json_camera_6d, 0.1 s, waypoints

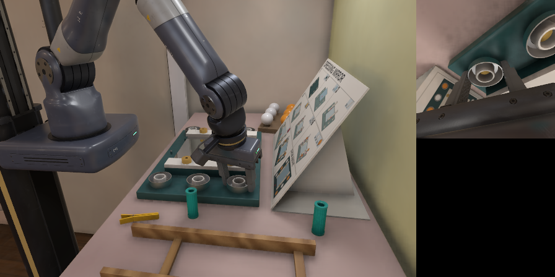R 70 100 645, 19 80 57, -85 -15 50, 53. Base. Camera 375, -5 -93 -37
{"arm": {"position": [0.070, 0.100, 0.645], "rotation": [-0.486, 0.585, -0.650, -0.853, -0.154, 0.499], "gripper": 0.053}, "base": [0.000, 0.000, 0.000]}

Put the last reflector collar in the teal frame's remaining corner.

{"arm": {"position": [0.070, 0.100, 0.645], "rotation": [-0.498, 0.577, -0.648, -0.846, -0.157, 0.510], "gripper": 0.064}, "base": [0.000, 0.000, -0.001]}
